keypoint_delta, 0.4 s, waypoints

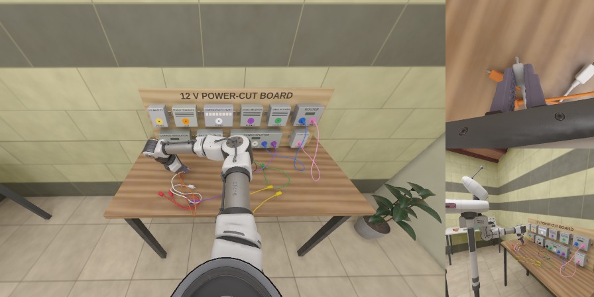R -194 590 524, 41 87 28, 55 1 -84, 13. Base. Camera 1438, 0 65 76, 100 0 0

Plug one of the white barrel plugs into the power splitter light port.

R482405476488498510481498537 B500500500
